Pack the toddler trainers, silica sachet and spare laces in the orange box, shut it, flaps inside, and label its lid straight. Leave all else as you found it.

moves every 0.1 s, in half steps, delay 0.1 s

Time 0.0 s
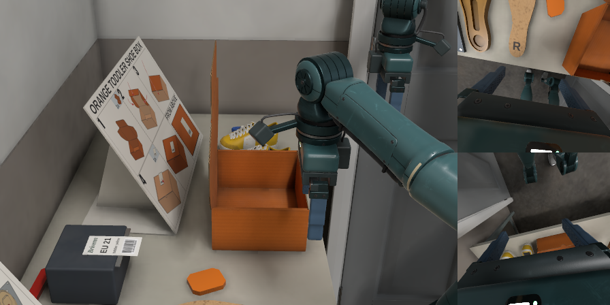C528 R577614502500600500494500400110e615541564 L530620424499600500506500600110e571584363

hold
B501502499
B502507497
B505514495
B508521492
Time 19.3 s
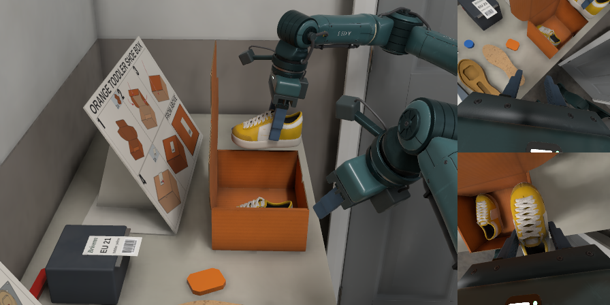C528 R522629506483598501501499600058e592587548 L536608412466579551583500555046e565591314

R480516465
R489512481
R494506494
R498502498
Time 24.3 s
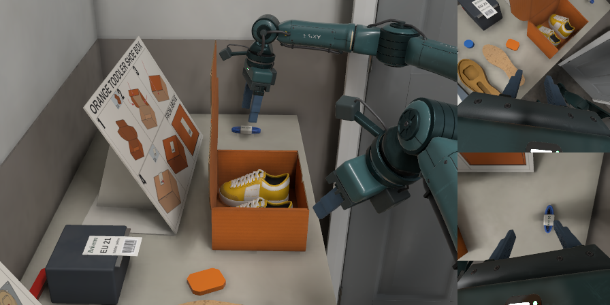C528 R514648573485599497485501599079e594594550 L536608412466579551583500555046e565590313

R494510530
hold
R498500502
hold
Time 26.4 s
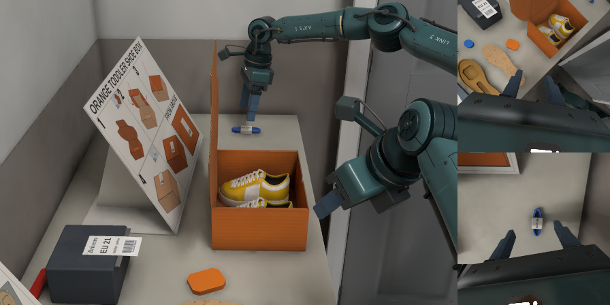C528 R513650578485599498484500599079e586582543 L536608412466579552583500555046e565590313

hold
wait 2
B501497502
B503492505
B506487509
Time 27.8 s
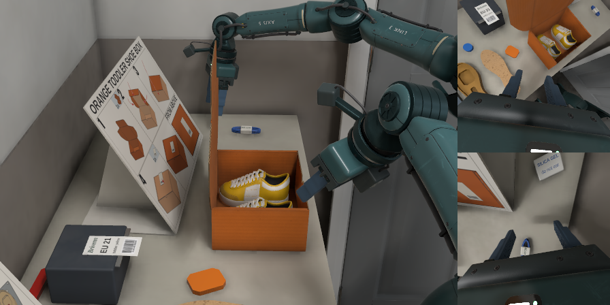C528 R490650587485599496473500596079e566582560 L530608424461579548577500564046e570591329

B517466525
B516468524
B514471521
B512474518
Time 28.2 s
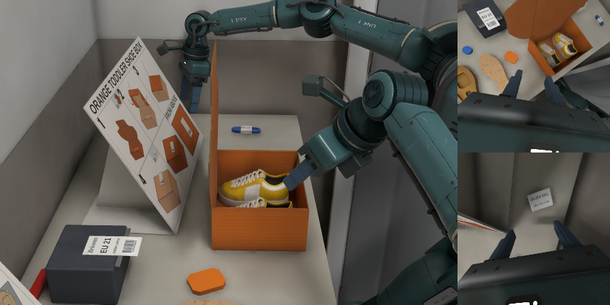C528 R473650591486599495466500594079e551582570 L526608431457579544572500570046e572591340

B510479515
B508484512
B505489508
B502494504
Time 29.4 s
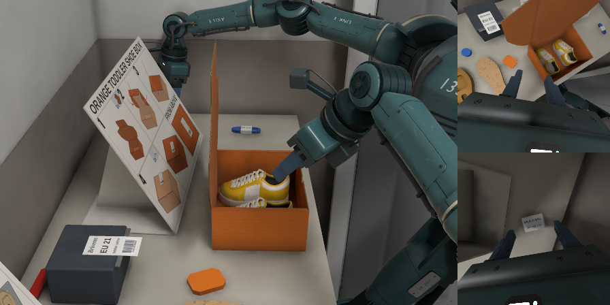C528 R461652593486599494461500592079e540584577 L522608437455579542568500573046e574591348

R498548500e500536500
R500534500500500500469e498526500
R500518500
R500508500
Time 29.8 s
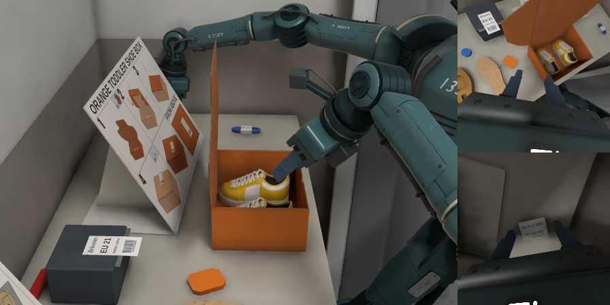C528 R460662593486599494461500592076e539591577 L522608437455579542568500573046e574590348

hold
hold
hold
hold
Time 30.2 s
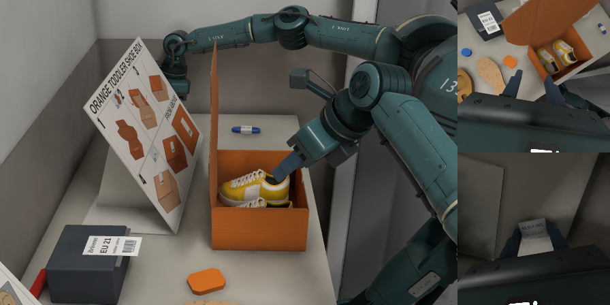C528 R460663592486599494461500592052e539592577 L522608437455579542568500573046e574591348

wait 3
R500502500
hold
hold
R500496498
R500488498
R502474500
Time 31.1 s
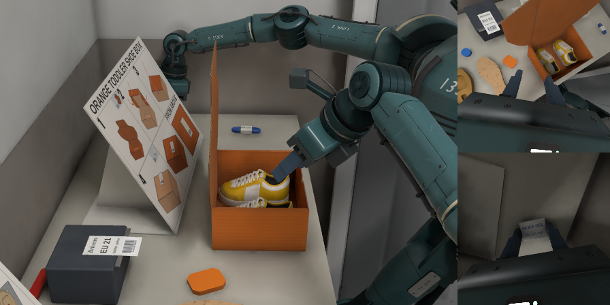C528 R460663592486599494461500592050e539592577 L522608437455579542568500573046e574591348

R502460500
R502450500
R504448500e515482513
R504456500e511486511
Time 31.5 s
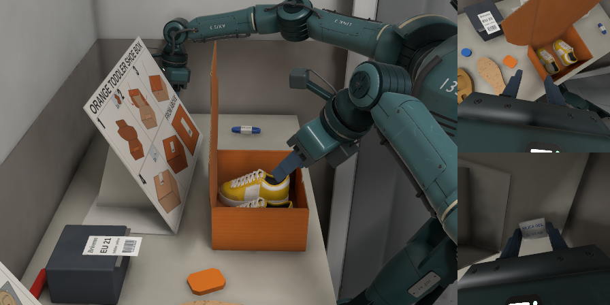C528 R461654592486599494461500592050e541588578 L522608437455579542568500573046e574591348

R502470500
R500486498
hold
hold
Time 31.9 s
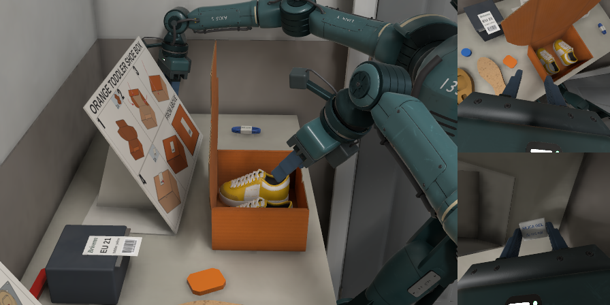C528 R461648592486599494461500592050e542585580 L522608437455579542568500573046e574590348

hold
B499503498
B497508496
B495514493
B493519490
B491523487
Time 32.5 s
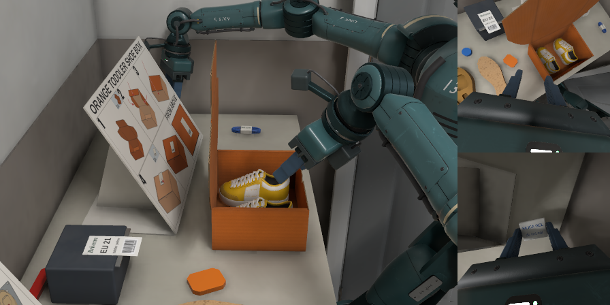C528 R464648591486599494462500593050e545585578 L523608435455579542569500573046e574590346

B490527485
B489531483
B488534482
B487536481
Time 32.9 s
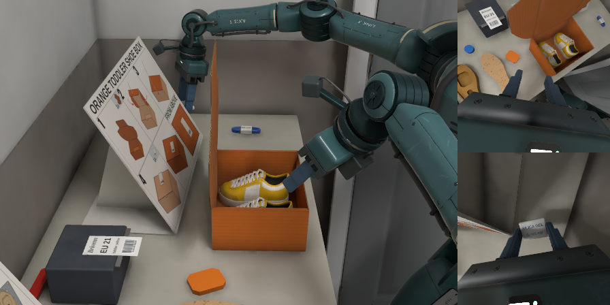C528 R474648587486599495466500594050e554585570 L526608428457579544572500569046e573590337

B487536480
B487536480
B487536481
B488534482
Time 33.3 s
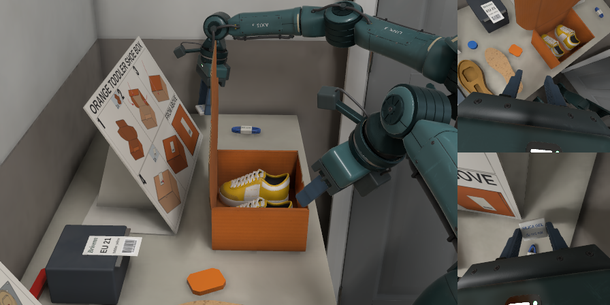C528 R488648580485599496472500596050e567585558 L530608418460579547576500565046e572590325

B489532483
B490528484
B491524486
B493520489
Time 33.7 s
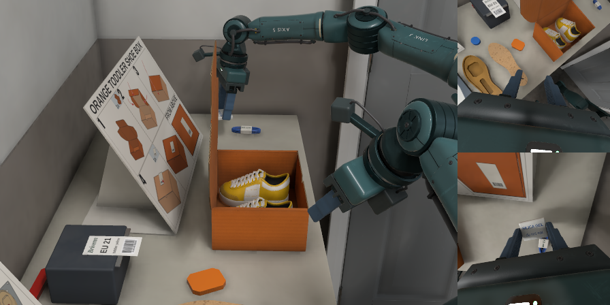C528 R501648572485599497478500597050e579585545 L534608409463579549580500561046e569590312

B494515492
B496510495
hold
hold
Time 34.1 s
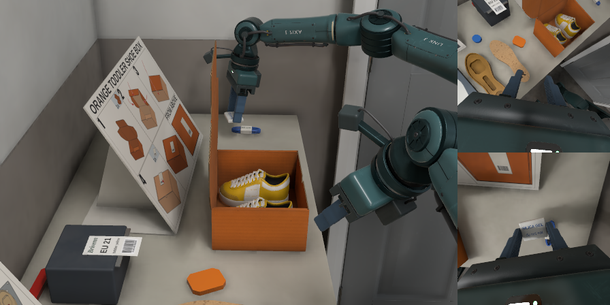C528 R505648569485599497480500598050e582585541 L535608405464579550581500559046e569590308

hold
hold
hold
R500500500
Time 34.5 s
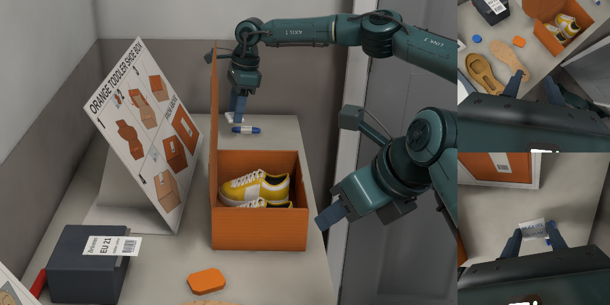C528 R505648569485599497480500598050e582585541 L535608405464579550581500559046e569590308

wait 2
R505494488500498500500
R510488475500496502500
R517476453500490502500
R526468427500480504500
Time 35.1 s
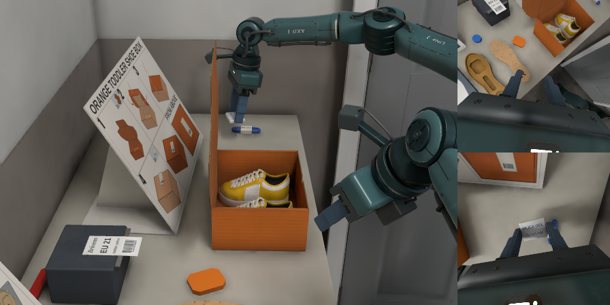C528 R506647567484599497478500598050e585583543 L535608405464579550581500559046e569590308

R532460406500470504500
R535458392500460504500
R529462384500448502500
R525468379502438502500e512480501
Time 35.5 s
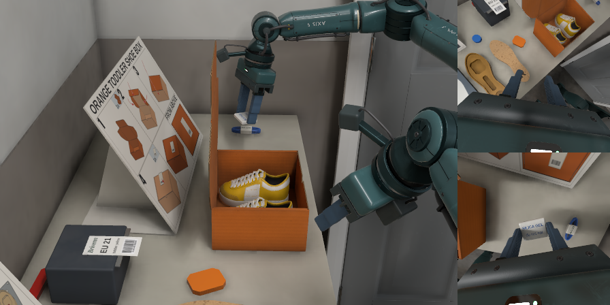C528 R512639548482598494458498591050e596578549 L535608405464579550581500559046e569590308

R521474375502430500500e494480492
R518478373502424498500e475482482
R512484372502422496500e458482471
R510490374504422494500
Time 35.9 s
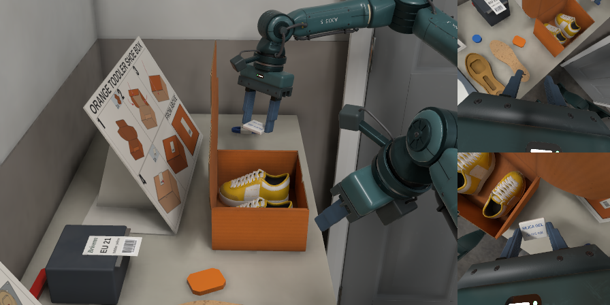C528 R516633521487598487419497559050e596574548 L535608405464579550581500559046e569590308

R509498380504432494500
R509506386502444496500
R506516404500464498500
R504520426500480498500e466494468
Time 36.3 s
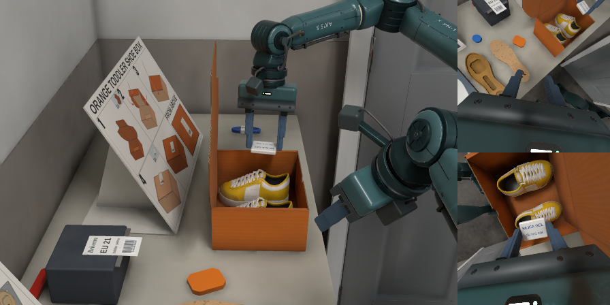C528 R518633495498599486401499512050e585571539 L535608405464579550581500559046e569590308

R503520454
R499514476
R498508492
R500502498
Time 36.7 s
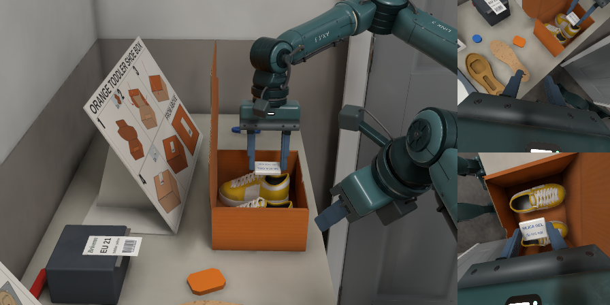C528 R518636484500599486400500503050e579571534 L535608405464579550581500559046e569590308

hold
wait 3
R498508502
R496520502
R494538502
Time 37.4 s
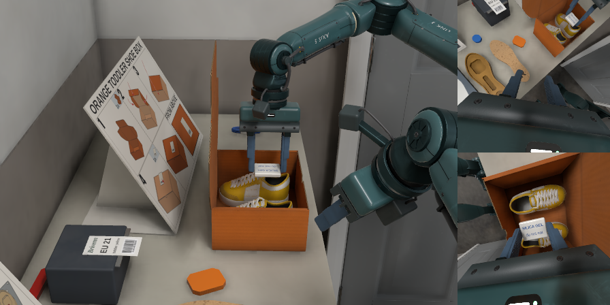C528 R518637483500599486400500503050e579571534 L535608405464579550581500559046e569590308

R494552500
R496564500
R498568502
R500564500
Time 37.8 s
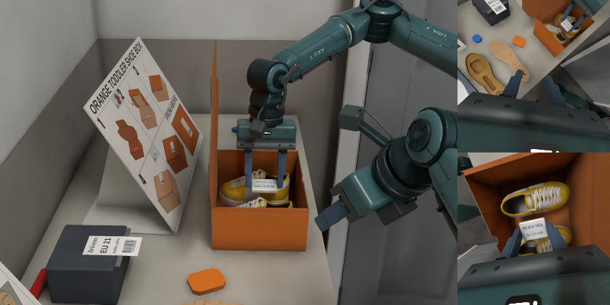C528 R517650484500599486400500503050e576577534 L535608405464579550581500559046e569590308

R500556500
R500542500
R500526500500500500512
R500512500
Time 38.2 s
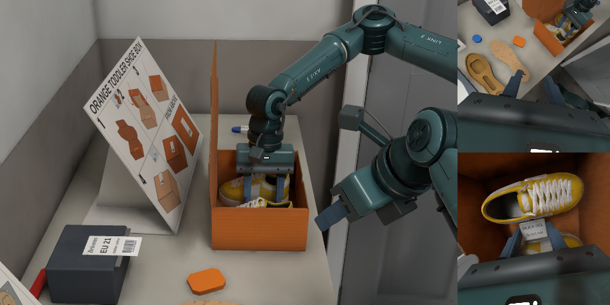C528 R517660484500599486400500503050e575581534 L535608405464579550581500559046e569590308

R500506500
hold
hold
hold
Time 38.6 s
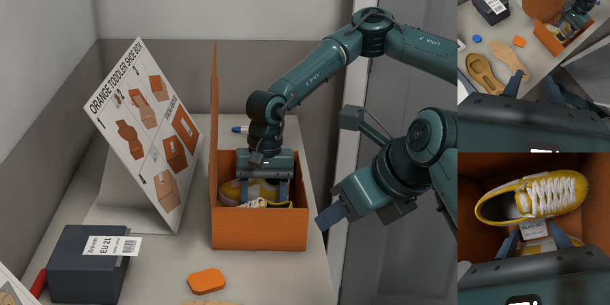C528 R517662484500599486400500503062e574582534 L535608405464579550581500559046e569590308

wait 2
R500488500e502486498
R500474500
R500452500
R500432502
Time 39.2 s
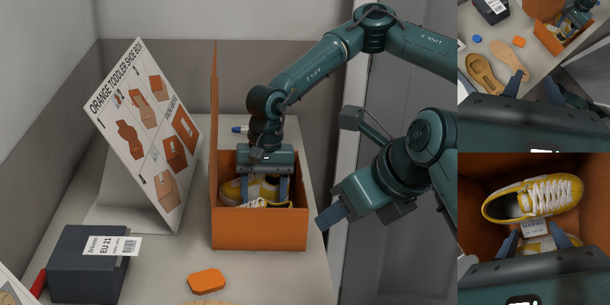C528 R517658484500599486400500503062e575580533 L535608405464579550581500559046e569591308

R500412506
R501406516502500500538
R499414542
R498430570504500500500
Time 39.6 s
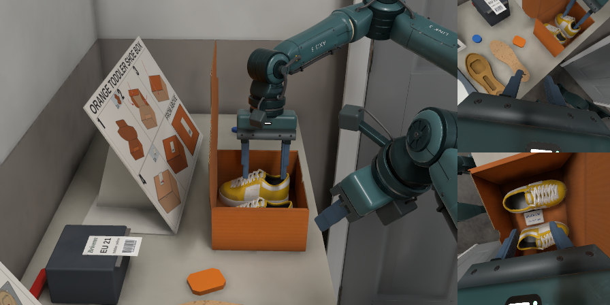C528 R517639486499599487400500503067e578573535 L535608405464579550581500559046e569591308

R498452596508500498500e533484522
R497476614514502499500e531490522
R497494622518502499500e525498520
R496506626522502499500e521502517
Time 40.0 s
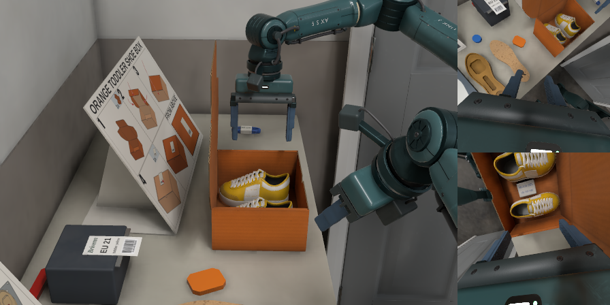C528 R517631511500600496400500504100e587570541 L535608405464579550581500559046e569590308

R496514626524504499500
R496516626524504499500
R497522624522504499500
R495526624520502499500
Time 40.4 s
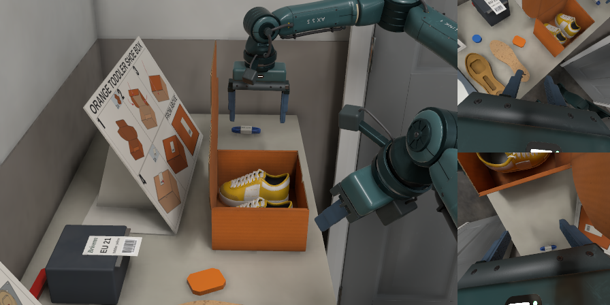C528 R516633535501599510400500506100e589572543 L535608405464579550581500559046e569590308

R491530622518502499500
R487532617514502501500
R483538609512502501500
R484542599510502501500
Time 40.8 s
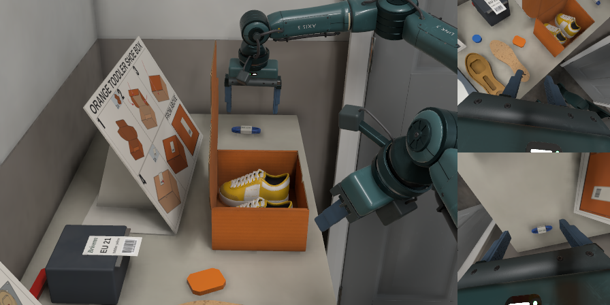C528 R515640561502598521400500508100e589576545 L535608405464579550581500559046e569590308

R485544577
R487542555504500502500
R492534532
R495524514
